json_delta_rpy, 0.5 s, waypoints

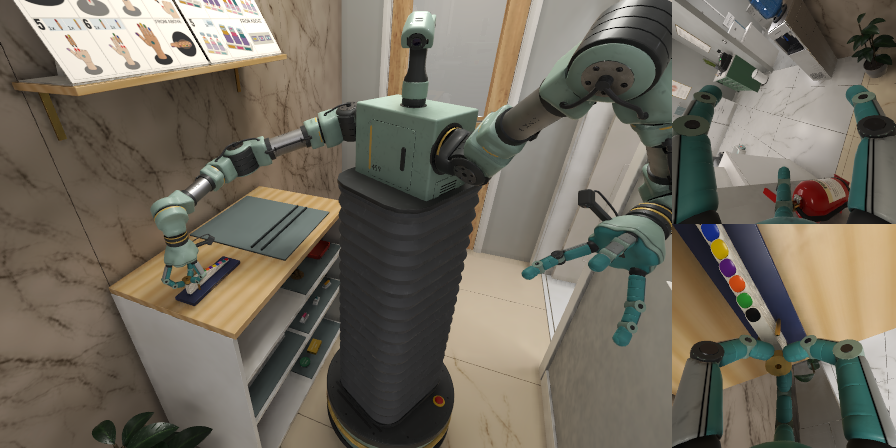R 611 -304 59, 0 0 -100, 46 89 0, 20, tips 0 -21 132, 12 1 130, -18 11 132. L 250 524 392, 90 -13 -41, -26 -92 -30, 142, tips 0 82 147, 71 -41 147, -71 -41 147. Base. Camera 761 600 732, -53 -68 -51, -78 63 -1

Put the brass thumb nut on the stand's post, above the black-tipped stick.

{"right": {"position": {"x": 4.4, "y": -0.9, "z": 0.0}, "rotation": {"roll": 0.3, "pitch": -0.1, "yaw": -43.2}, "grip": 0.13, "thumb": {"thumb_x": 0.0, "thumb_y": -1.1, "thumb_z": 0.0}, "index": {"index_x": 0.9, "index_y": 0.1, "index_z": 0.0}, "middle": {"middle_x": -0.2, "middle_y": 1.0, "middle_z": 0.1}}, "left": {"position": {"x": -0.5, "y": -0.3, "z": -0.8}}, "base": {"forward": 0.2, "left": 0.1, "turn_left": 0.0}}
